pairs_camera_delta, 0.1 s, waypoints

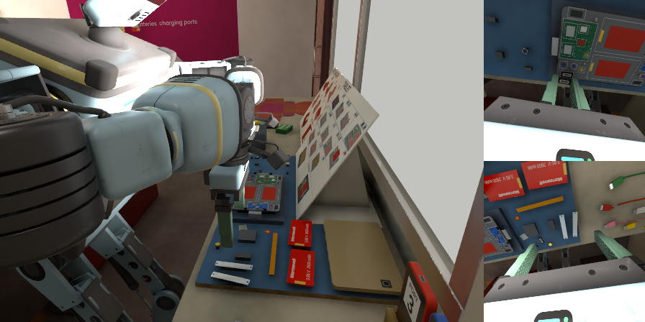R -15 108 571, 4 91 40, -16 40 -90, 110. L 7 13 924, 4 91 41, -25 40 -88, 24. Base. Camera 460, -4 -91 -40

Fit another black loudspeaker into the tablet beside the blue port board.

R: position x=+0 y=+0 z=+0 rotation rx=-0.1 ry=-0.3 rz=-0.5 | L: position x=-10 y=+41 z=-91 rotation rx=-0.4 ry=-2.9 rz=-1.4 grip=-8 | base forward=+0 left=+1 turn_left=+0.0
